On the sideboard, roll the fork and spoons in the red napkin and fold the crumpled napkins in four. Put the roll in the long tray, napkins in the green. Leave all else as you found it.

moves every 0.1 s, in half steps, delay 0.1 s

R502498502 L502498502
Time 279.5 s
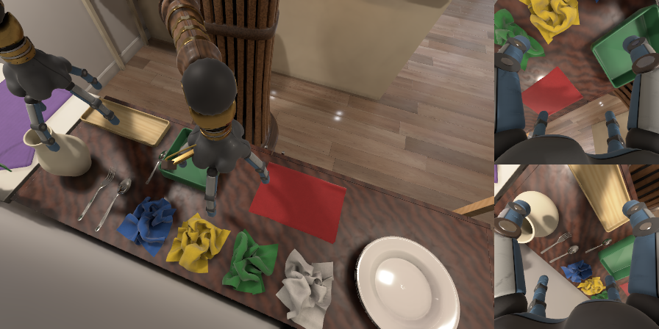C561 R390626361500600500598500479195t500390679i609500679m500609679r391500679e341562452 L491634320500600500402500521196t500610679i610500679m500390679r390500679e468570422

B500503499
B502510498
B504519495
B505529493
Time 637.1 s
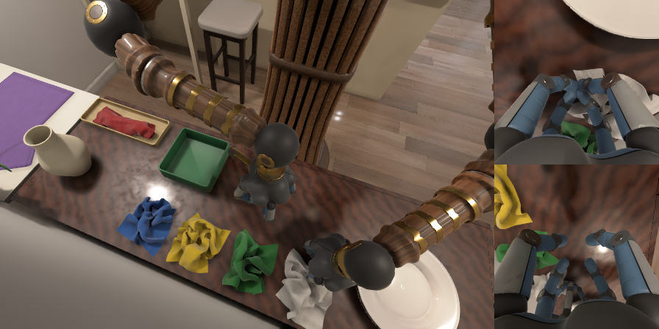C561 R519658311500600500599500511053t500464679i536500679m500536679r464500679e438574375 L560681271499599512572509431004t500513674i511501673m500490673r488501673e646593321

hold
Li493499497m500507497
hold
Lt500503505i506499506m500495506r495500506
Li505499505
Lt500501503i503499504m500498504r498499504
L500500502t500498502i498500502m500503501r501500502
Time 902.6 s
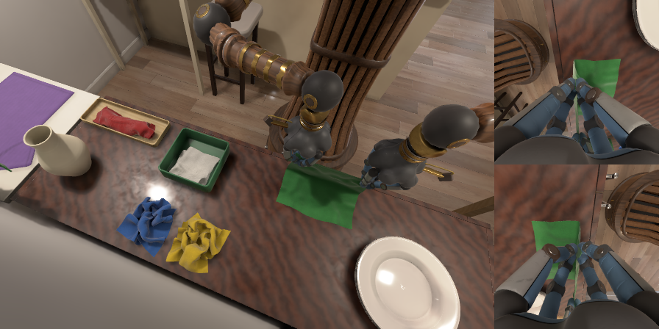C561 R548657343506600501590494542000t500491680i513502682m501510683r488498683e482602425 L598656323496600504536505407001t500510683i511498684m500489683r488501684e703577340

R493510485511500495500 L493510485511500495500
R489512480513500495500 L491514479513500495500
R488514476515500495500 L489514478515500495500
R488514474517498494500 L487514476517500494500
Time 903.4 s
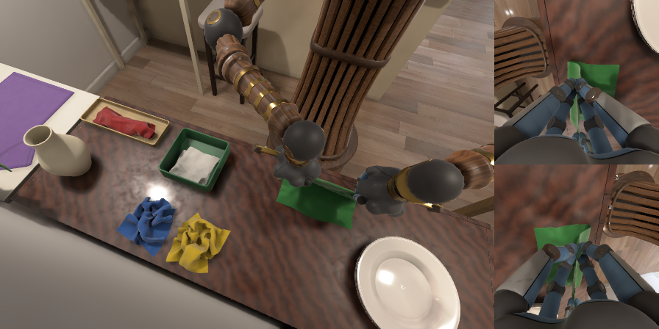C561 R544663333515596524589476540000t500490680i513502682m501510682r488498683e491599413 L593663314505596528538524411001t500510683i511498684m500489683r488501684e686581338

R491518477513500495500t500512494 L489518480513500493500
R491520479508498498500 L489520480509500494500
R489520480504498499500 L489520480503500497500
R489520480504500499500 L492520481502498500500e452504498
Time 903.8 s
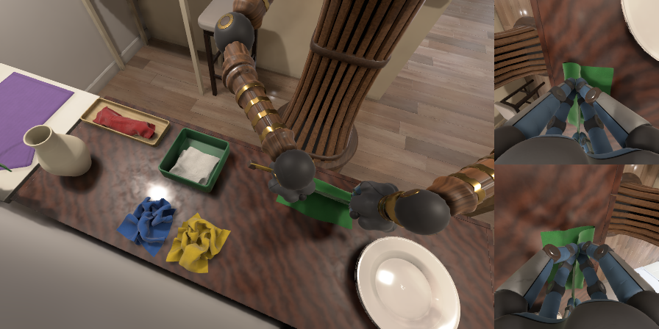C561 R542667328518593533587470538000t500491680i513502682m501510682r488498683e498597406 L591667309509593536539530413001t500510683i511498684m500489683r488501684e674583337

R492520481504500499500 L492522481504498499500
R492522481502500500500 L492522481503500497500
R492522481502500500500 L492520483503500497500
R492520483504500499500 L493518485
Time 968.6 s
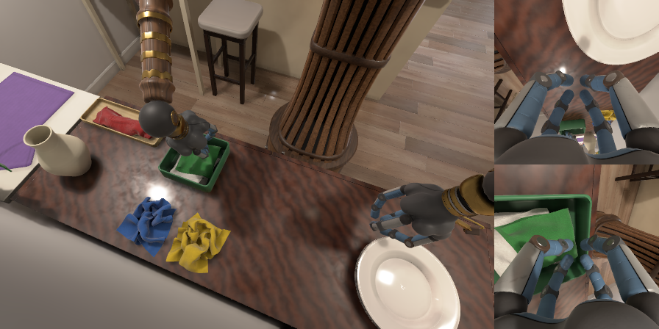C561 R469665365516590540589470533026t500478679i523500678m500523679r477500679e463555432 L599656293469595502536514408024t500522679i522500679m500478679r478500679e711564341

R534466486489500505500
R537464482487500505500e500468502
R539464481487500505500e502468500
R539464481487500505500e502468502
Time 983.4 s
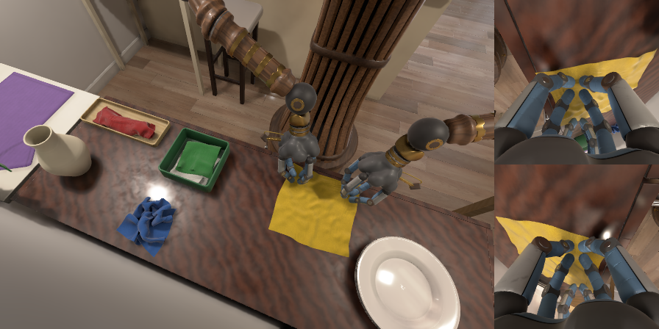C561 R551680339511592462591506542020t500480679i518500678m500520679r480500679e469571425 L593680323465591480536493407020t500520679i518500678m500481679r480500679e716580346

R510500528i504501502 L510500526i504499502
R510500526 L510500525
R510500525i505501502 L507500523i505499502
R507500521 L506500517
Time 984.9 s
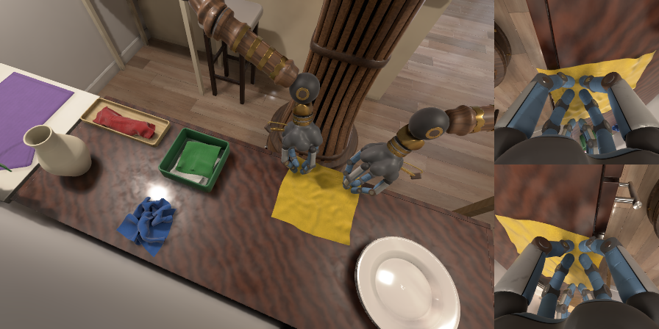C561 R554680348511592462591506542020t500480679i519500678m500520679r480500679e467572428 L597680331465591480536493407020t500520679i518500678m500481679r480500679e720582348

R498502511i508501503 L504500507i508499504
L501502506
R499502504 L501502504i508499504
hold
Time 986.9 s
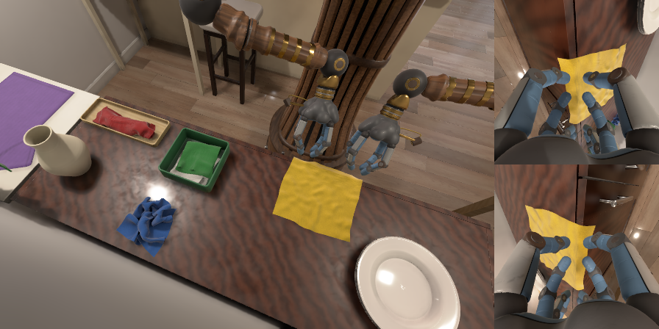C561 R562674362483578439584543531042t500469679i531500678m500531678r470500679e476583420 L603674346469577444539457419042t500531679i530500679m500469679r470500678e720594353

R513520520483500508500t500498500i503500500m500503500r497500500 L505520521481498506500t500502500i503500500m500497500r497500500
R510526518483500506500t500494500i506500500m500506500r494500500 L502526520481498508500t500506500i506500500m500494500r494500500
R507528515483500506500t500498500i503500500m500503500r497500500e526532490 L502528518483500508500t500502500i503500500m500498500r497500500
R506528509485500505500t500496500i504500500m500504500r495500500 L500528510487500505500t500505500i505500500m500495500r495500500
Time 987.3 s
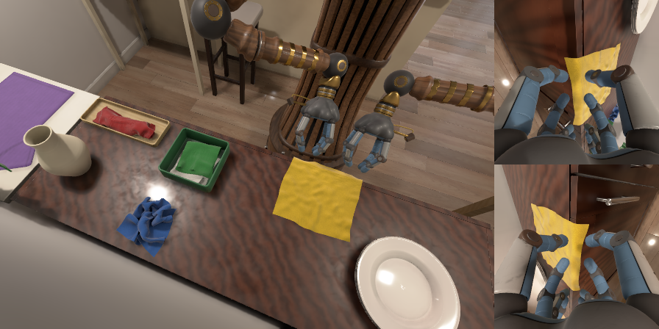C561 R564678366478568430582552525052t500464679i536500678m500536678r464500679e482592418 L604678350467567434542448426052t500536679i535500679m500464679r464500678e719603357

R502526502488500503500r497500500 L498528502491500504500t500503500
R502524500494500501500 L498524498493500504500
R497518497496500501500t500498500i502500500m500502500r499500500 L498518498
R498514498496500501500t500499500r499500500 L498512500498500500500
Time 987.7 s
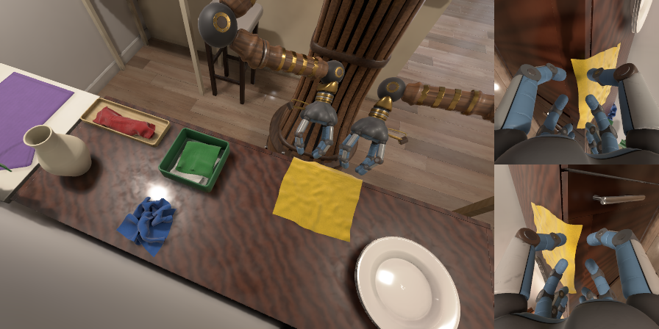C561 R565684365477562425581556521058t500461679i539500678m500539678r461500679e486598417 L603684350465561429544444430059t500539679i539500679m500461679r461500678e718608359

R498508500 L498506500
L500502500
hold
hold
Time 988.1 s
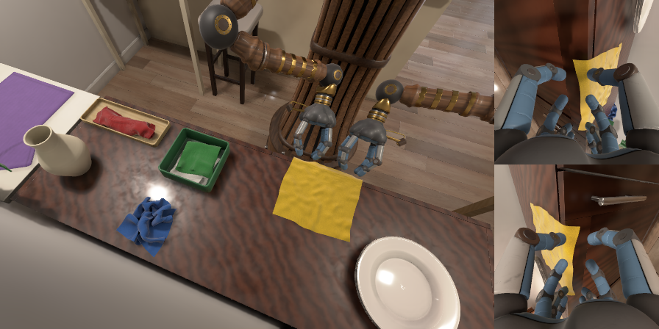C561 R564685365476560424580556520060t500460679i540500679m500540678r460500679e487599417 L603686350465561429544444430060t500539679i539500679m500460679r460500679e718609360

hold
hold
hold
R498500500
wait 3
R500500498t500499500i501500500m500501500r499500500 L498500498t500502500i502500500m500499500r499500500
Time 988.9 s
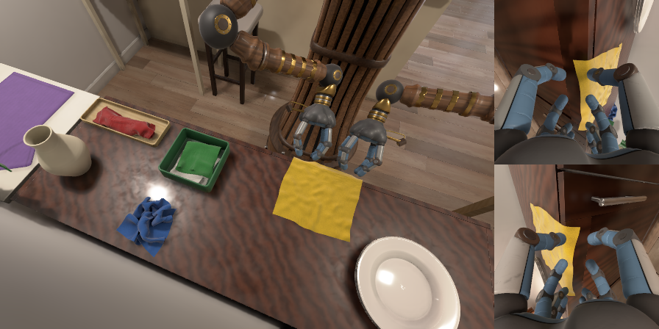C561 R564686365476561424580556520060t500460679i540500679m500540678r460500679e487599417 L603686350465561429544444430060t500539679i539500679m500460679r460500679e718609360

R498502492500502500500t500497500i503500500m500503500r497500500 L495502495t500503500i503500500m500497500r497500500
R497502488t500497500 L492504490500498500500t500504500i504500500m500496500r496500500
R497504484500502500500 L491504486t500502500r497500500
R494504481t500497500i503500500m500503500r497500500 L492504483498498500500t500503500i503500500m500497500r497500500
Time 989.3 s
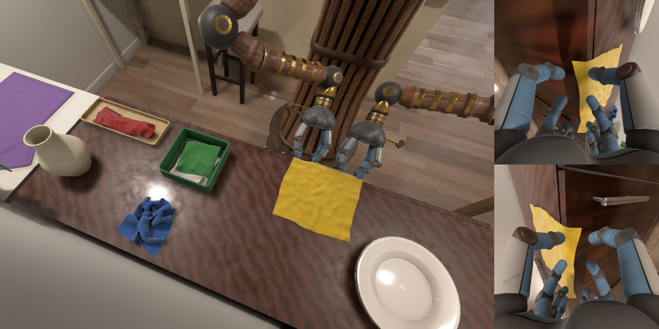C561 R564686363476561424581556519065t500458679i542500679m500542678r458500679e487599417 L602686348465561429545444430066t500543679i543500679m500457679r457500679e717610360

R494504481 L492502483
R494500481 L490500484t500501500
R492498483m500500501 L492498481t500499500i499500500m500501500r501500500
R491498486t500501500 L495496485i499500500r501500500
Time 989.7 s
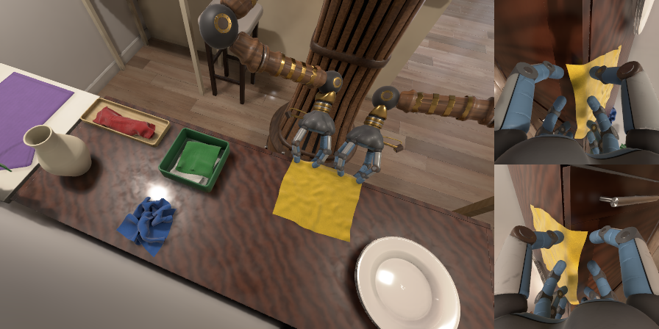C561 R562687358475561424581556519070t500455679i545500679m500545678r455500679e487598416 L600687343466560428545443431070t500545679i545500679m500455679r455500679e715610359

R491496488t500503500i498500500m500498500r503500500 L497496488t500497500i498500500m500503500r502500500
R494494493t500502499m500497499r503500499 L501494494t500498499i498500499m500503499
R496494501t500505498i493500498m500492497r508500498 L504494499t500495498i493500498m500507498r507500498
R497494503t500508497i488499496m500488496r511500496 L504492501t500496500i496500500m500504500r504500500
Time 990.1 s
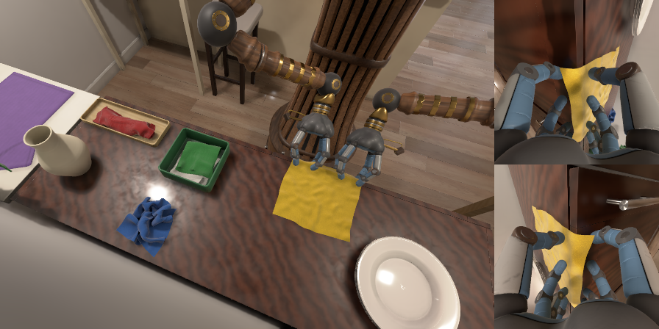C561 R561686355475561425581556519065t500458678i544501679m500543678r458500678e486597416 L600686341465560428545444431064t500542678i543500678m500458678r457500678e715609358

R497492505t500505499i492498498m500493498r507500498 L505492503r503500501
R497492505t500504499i492498497m500494498r506500498 L505492503t500498501i498500501m500502501r502500501
R497492505t500501500i497499499m500499500r501500500 L504494501t500496500i496500500m500504500r504500500
R497494505t500503500i494499499m500496500r504500500 L504494501t500495500i496500500m500504500r505500500
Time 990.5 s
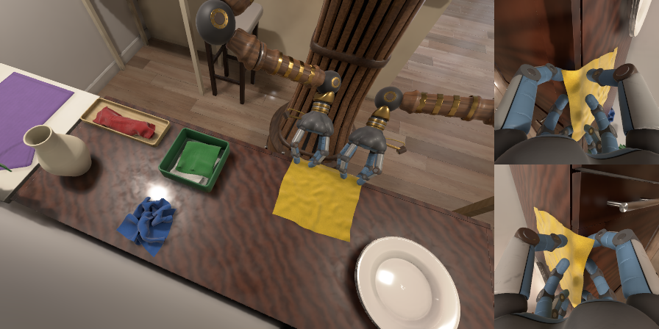C561 R560685356475561425581556519049t500464676i535501676m500533675r467500676e485596417 L601685341465560428545444431056t500538679i539500679m500462679r462500679e717607358

R497494505t500501501i499499501m500500501r501500501 L505494503t500495500i496501500m500504500r505500500
R495494507t500503499i496499499m500496499r504500499 L507494505t500496500i496501500m500504500r504500500
R495494507t500502500i498499500m500499500r501500500 L507494505t500495500i496500500m500504500r505500500
R496494509t500504499i495500499m500496499r504500499 L507494505t500496500i496500500m500504500r505500500
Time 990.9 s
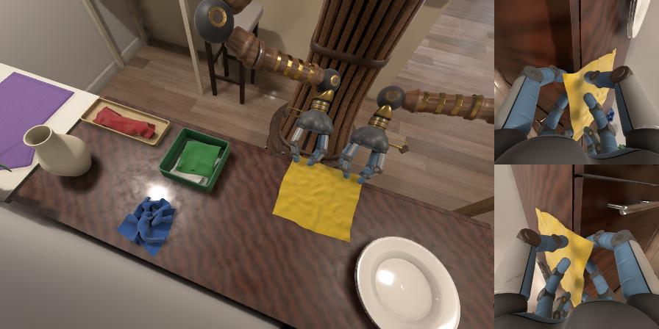C561 R559684357475561424581556519044t500467676i532500675m500531675r470500676e484595417 L602684341466560428545444431045t500532679i534500679m500467679r467500679e718606358

R494496512t500501501i499500501m500499501r501500501 L510496506t500496500i496500500m500504500r505500500
R493496514500502500500t500496502i505500503m500505503r495500503 L512496506t500496500i496500500m500505500r505500500
R493496514t500501502i501500503m500501503r500500503 L513496503t500496500i496500500m500505500r505500500
R495498513t500508501i494500502m500494502r507500502 L511496504t500496500i496500500m500505500r505500500
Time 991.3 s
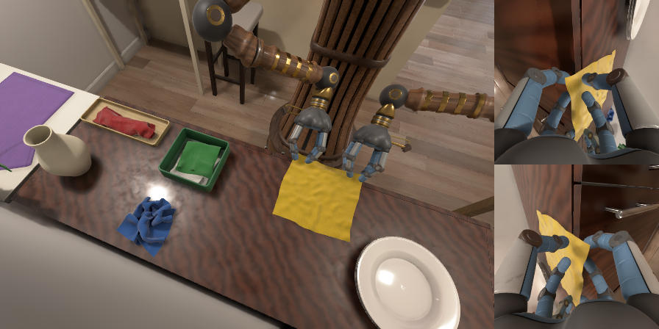C561 R558683359475561425581556518045t500467678i532500677m500532677r469500677e483594418 L604683342465560428545444431035t500526679i529500679m500472679r473500679e720605358

R494498512t500510501i490500501m500491501 L510496506i495500500m500504500
Rt500501500i497500499m500497499r503500499 L505498505i495500500
Rt500505497i492500496m500491496r509500496 Lt500498499i497500498m500503498r504500498
Rt500501500i501500500m501500500r499500500 Lt500494497i493500496m500508496r509500496
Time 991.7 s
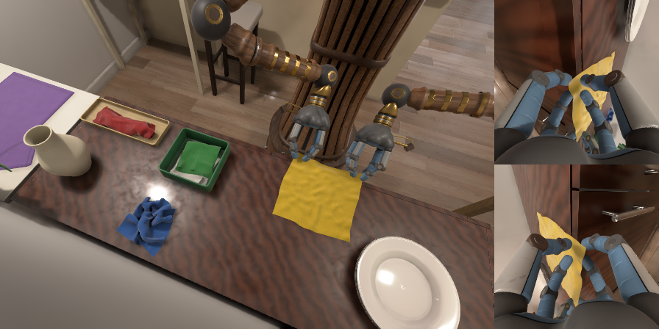C561 R557683361475561425581556518031t500475679i525500679m500525679r475500679e482594419 L606683342465560428545443431027t500523679i525500679m500476679r477500679e721605359

Rt500504499i496500499m500496499r503500499 L500498502t500500501i499500500m501500500r499500500
Rt500504499i494500498m500494498r505500498 Lt500502501i501500502r497500502
Rt500506497i490500496m500491496r510500496
Lr498500501
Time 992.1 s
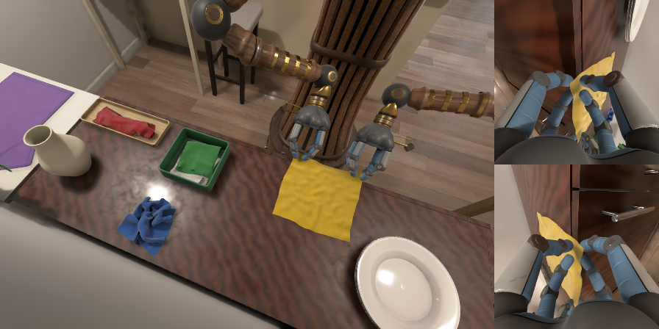C561 R557683361475561425581556518020t500479677i520500676m500519676r481500676e482594419 L606683342465560428545443431025t500522679i523500678m500478678r478500678e722604359

Rt500497503i505500504m500505504r495500504
Rt500498504i504500505m500504505r496500505 Lt500496500i495500500m500504501r505500500
Rt500500503i503500504m500502504r498500504
Rt500504501i497500501m500497501r503500501 Lt500496500i495500500m500505500r505500500
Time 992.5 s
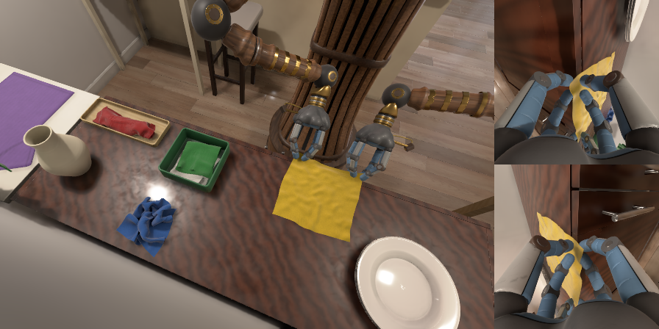C561 R557683361475561425581556518021t500479679i520500679m500520679r481500679e482594419 L606683342465560428545443431023t500521679i521500679m500479679r479500679e722604359

Rt500506500i495500500m500495500r505500500 Lt500496501i495500500m500506500r506500500
Rt500506500i495500500m500494500r506500500 Lt500496500i495500500m500506500r506500500
Rt500506500i494500500m500494500r506500500 Lt500495500i494500500m500506500r506500500
Rt500506500i494500500m500494500r506500500 Lt500494499i494500499m500506499r506500499
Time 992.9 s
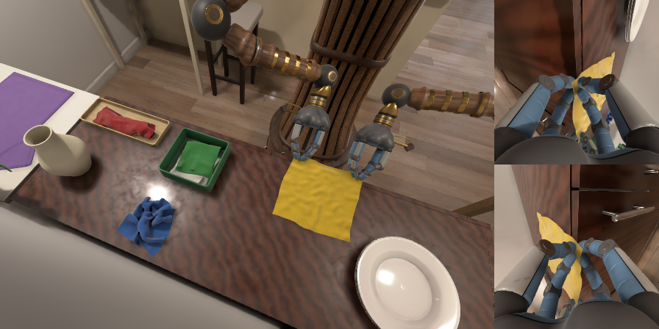C561 R557683361475561425581556518009t500486679i516500679m500515680r486500679e482594419 L606683342465560428545443431011t500516679i515500679m500485680r486500680e722604359

Rt500506499i494500499m500493499r507500499 Lt500495500i494500499m500507499r507500499
Rt500507499i492500499m499492499r509500500 Lt500494500i493501499m499507499r507500500
Rt500508498i496499498m499490500r510500500 Lt500493499i492501499m499508500r509499501
Rt500510499m499489499r511500498 Lt500492498i497501498m499510499r510499499
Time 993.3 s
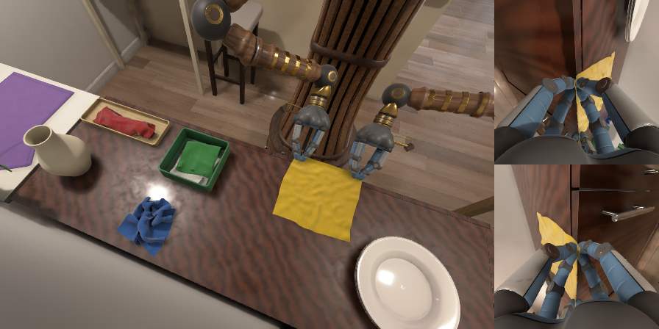C561 R557683361475561425581556518005t500488681i514501682m501513682r488500683e482594419 L606683342465560428545444431006t500513681i514499681m501487682r489501682e722604359

Rt500510498i491498496m499489495 Lt500494497i492501496m499512497
Rt500510494i484498493m499483492r517501492 Lt500490495i487502494m499514493r514500494
Rt500514491i479498490m499478489r523501489 Lt500488493i482502491m498518489r519499490
Rt500514490i479498489m498478489r524500488 Lt500486492i480502489m498520488r521499489
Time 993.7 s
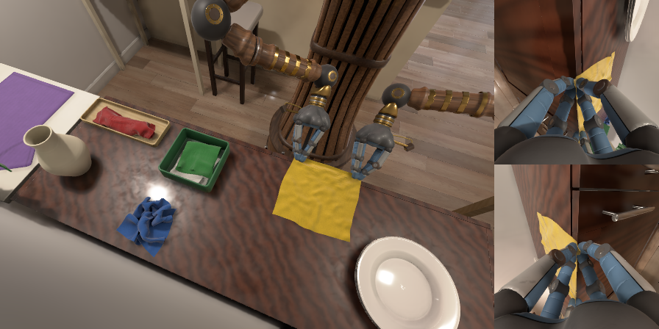C561 R557683361475561425581556518001t500490683i513502682m502510684r489499684e482594419 L606683342465560428545444431003t500512681i514498682m502489683r490501684e722604359

Rt500515491
hold
Lt500487493
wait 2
R501496504 L500498502
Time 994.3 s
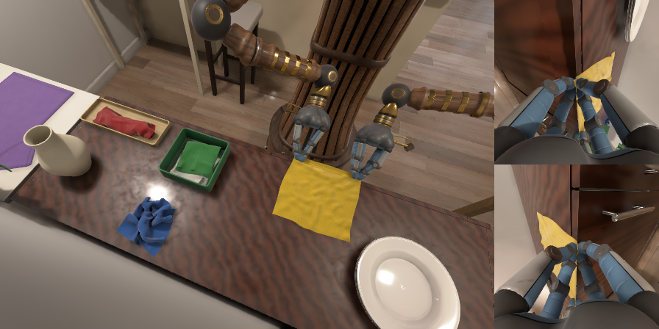C561 R557683361475561425581556518000t500490682i513501682m501510684r489499684e482594419 L606683342465560428545444431003t500511681i513498682m501489683r490500684e722604359

R501494504 L501494504502500500500
R501490506502500500500 L501490506
R502486508504500499500 L502486508502500500500
R502482508504500499500 L504482507504500499500
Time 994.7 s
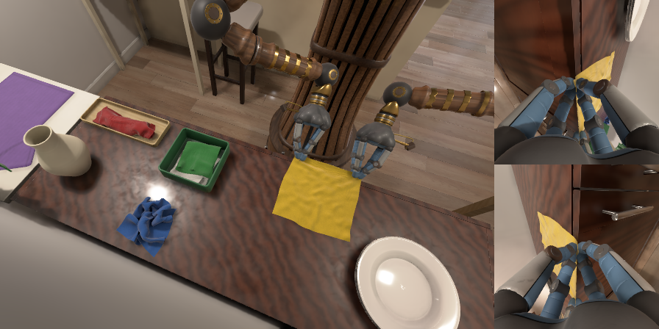C561 R557682361475561425581556519000t500490682i513501682m501510684r489499684e482594419 L606682343465561429545444430003t500511681i513498682m501489683r490500684e722604359

R502478508503500497500 L504480507505500497500
R502476510505500497500 L504476507505500497500
R500474510509500496500e489472498 L504472507507498496500
R501472512511500495500 L504470509511498495500
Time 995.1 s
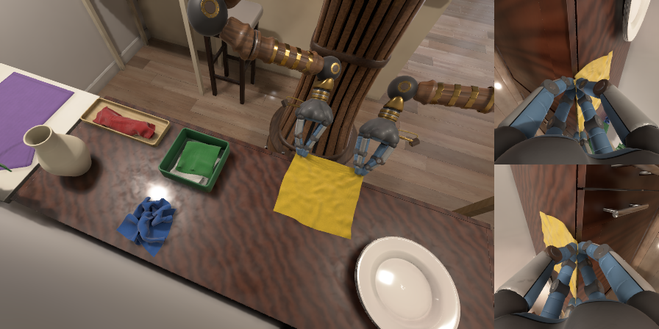C561 R558677363476565428582553521000t500490682i513501682m501510684r489499684e480591420 L607677345467565432544447428003t500511681i513497682m501489683r490500684e723601358

R502470510511500495500 L504470507511500495500
R502470508511500495500 L503470505511500495500
R499468506513500495500 L500470502513500495500
R496468499515500495500 L499468496517500492500
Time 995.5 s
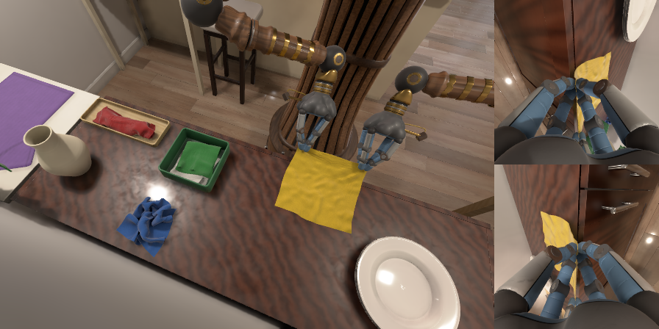C561 R559671365479572434584548526000t500490682i513501682m501510684r489499684e477585420 L608671346469572438543452423002t500511681i513497682m501489683r490500684e724595355

R494470493519500494500 L498468490519500492500
R493470485523500491500 L495470485521500491500
R489472480523500491500 L491472479523500491500
R487474476523500491500 L490474475523500491500
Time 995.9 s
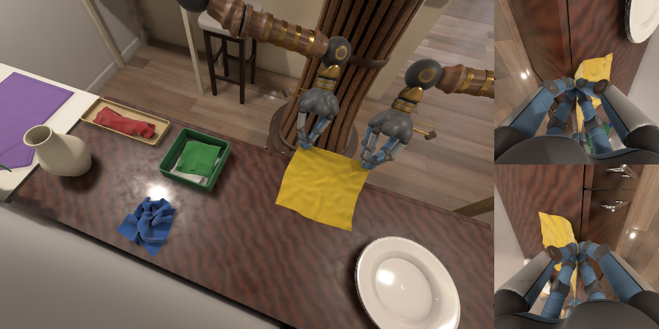C561 R558665363484582446586539532000t500490682i513501682m501510684r489499684e473576421 L607665344474582449540461417002t500511681i513497681m501490682r490500684e723586351

R486476474523500491500 L490476474523500491500
R488478474525500490500 L488480472525500490500
R485482471525500490500 L487482470525500490500
R485486469525500490500 L489486470524500488500
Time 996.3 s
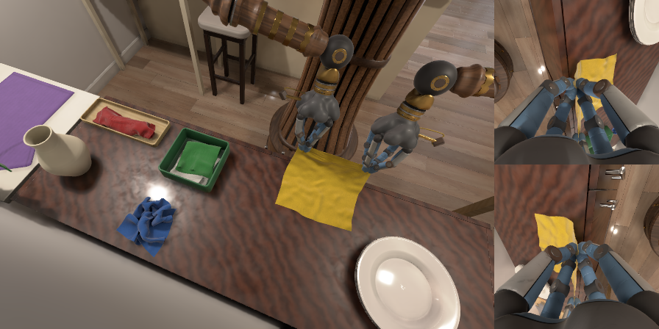C561 R556660358490592462589526538000t500490682i513501682m501509684r489499684e471566422 L605660338480592465538474411002t500511681i513497681m500490682r490501684e720576346

R485488469525500490500 L487488468525500490500
R485490469523500491500 L486490466523500491500
R484492467523500491500 L488492466523500491500
R484492467525500490500 L488492466523500491500
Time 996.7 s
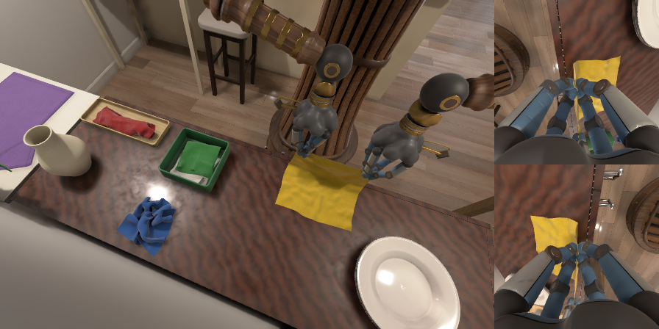C561 R553658351496598479590512542000t500490682i513501682m501510684r489499684e471561421 L602658331487598482536488408001t500511681i513497681m500491682r490501684e714569342

R485492469523500491500 L489492468523500491500e457484483
R488494472519500492500 L490494472521500491500
R489496478517500492500e515502482 L490494475517500492500
R493496485513502495500 L495496485511500495500
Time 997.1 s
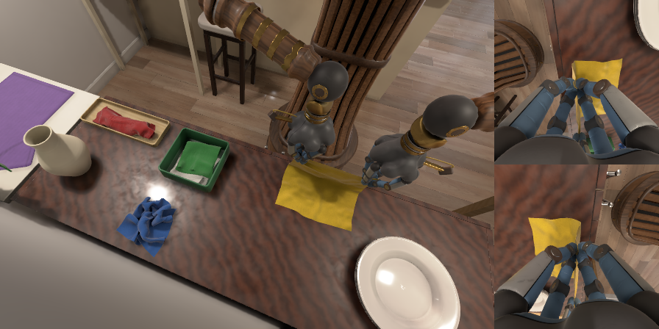C561 R550657345504600495590499543000t500490682i513501682m501510684r489499684e473560418 L599657325494600499536501407001t500511681i513497681m500491682r489501684e706566339

R494496491 L496496493505500497500m500518490
R498498498502500500500
L500498502500500500500
hold
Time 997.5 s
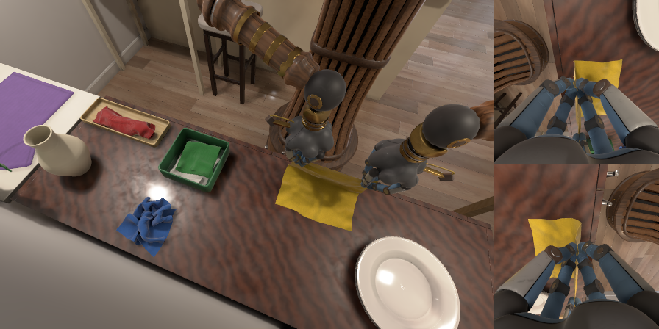C561 R550656343506600500590495542000t500490682i513501682m501510684r489499684e475560416 L599657323496600504536505407001t500511681i513497681m500491682r489501684e703566338

hold
hold
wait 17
R498500498502500500500 L500500498502500500500
R495502495504500499500 L497502495504500499500
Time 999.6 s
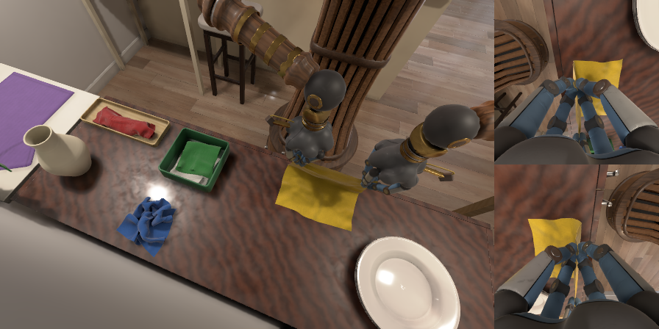C561 R549657343506600500590495542000t500490682i513501682m501510684r489499684e475560416 L599657323496600504536505407001t500511681i513497681m500491682r489501684e703566338

R492506490508500498500 L493506489507500496500
R490510484511500495500 L492510481511500493500
R487512480515500495500 L489512478513500493500
R487514476515500495500 L487514476515500495500
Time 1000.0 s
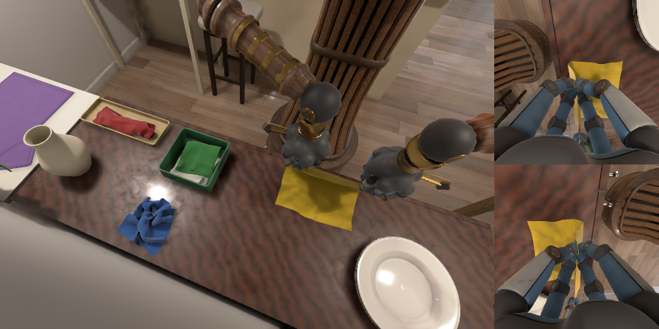C561 R548658340508599507590489542000t500490682i513502682m501510684r489499684e477562414 L597659320499599511536511407001t500511681i513497681m500491682r489501684e699568337

R486516474515500495500 L487516476517500494500
R484516475517500494500 L487516476517500492500e439514493
R485516477517500494500 L486516474515500493500e433512492
R485516477515500495500 L486516474515500493500
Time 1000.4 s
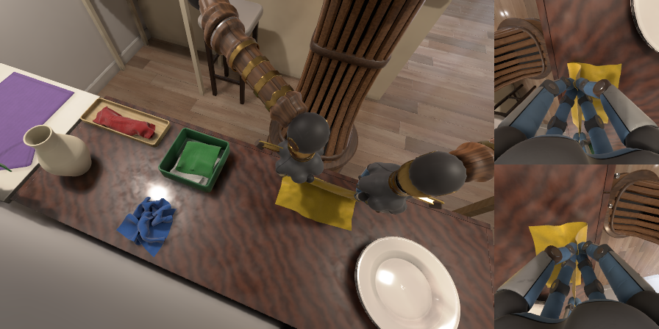C561 R545662334513597521589479540000t500490682i513501682m501510684r489499684e483567408 L594662315504597524537521409001t500511681i513497681m500491682r489501684e688571336

R487518476515500495500 L487516476515500493500
R487518476513500495500 L487516476513500495500
R489518478507500496500e544516468 L489518478507500496500
R489520480504500499500 L489520480503500497500
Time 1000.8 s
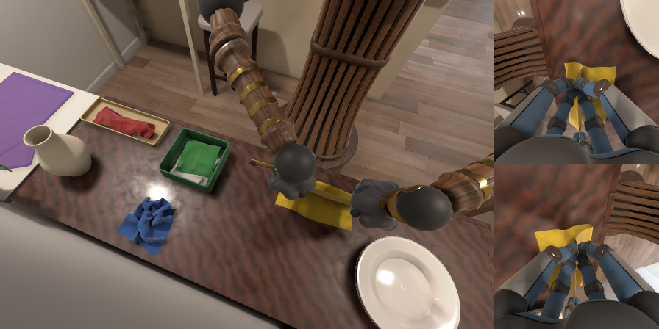C561 R542666328518593531588470537000t500490682i513501682m501509684r489499684e492573402 L591667309508593535538530412001t500511681i513497681m500491682r489501684e675575335

R489520480502500500500 L490520482502500498500
R489522480502500500500 L490522482502500500500
R489520480504498499500 L491522479502500500500
R492522481 L492522481502500498500
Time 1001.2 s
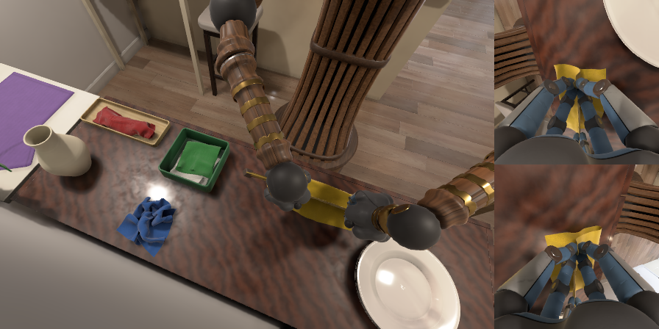C561 R539671323519592534588468536000t500490682i513501682m501509684r489499684e499576398 L588672304509592538538532413001t500511681i513497681m500491682r489501684e666578336

R492520483502500502500 L492520481502500498500
R493516485 L493516485
R495514489502500500500 L495512489500500500500
R496510493 L496510493500500500500
